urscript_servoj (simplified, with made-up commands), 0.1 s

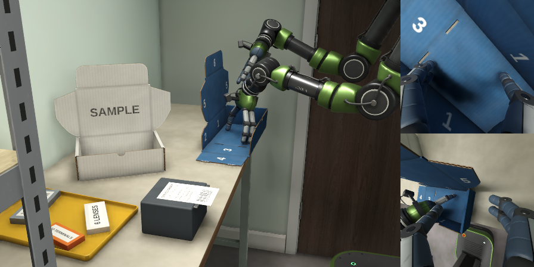R joints 11 17 98 68 -100 84, 617 -157 962, 39 41 -82, 21 -91 -36, 86, tips 0 -55 146, 12 47 147, -12 48 147. L joints -21 13 89 11 -62 142, 599 31 819, 19 16 -97, 61 -79 -1, 121, tips 0 69 145, 12 -67 147, -12 -71 146. Torso joints 616. Base. Camera 371 1319 1279, 25 -91 -33, -96 -27 0
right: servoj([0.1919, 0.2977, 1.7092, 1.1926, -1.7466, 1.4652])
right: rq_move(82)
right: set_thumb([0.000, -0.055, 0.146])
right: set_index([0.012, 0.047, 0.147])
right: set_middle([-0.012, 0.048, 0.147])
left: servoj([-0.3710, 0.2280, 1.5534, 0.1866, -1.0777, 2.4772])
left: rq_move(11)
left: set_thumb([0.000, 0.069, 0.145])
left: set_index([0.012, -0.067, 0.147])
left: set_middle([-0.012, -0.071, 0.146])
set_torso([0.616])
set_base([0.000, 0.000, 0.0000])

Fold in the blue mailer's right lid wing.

right: servoj([0.1925, 0.4815, 1.3977, 1.2968, -1.8141, 1.3009])
right: rq_move(81)
right: set_thumb([0.000, -0.054, 0.146])
right: set_index([0.012, 0.050, 0.147])
right: set_middle([-0.012, 0.050, 0.147])
left: servoj([-0.3537, 0.1896, 1.5515, 0.2406, -0.9927, 2.4311])
left: rq_move(41)
left: set_middle([-0.012, -0.051, 0.152])
set_torso([0.615])
set_base([0.000, 0.000, -0.0002])
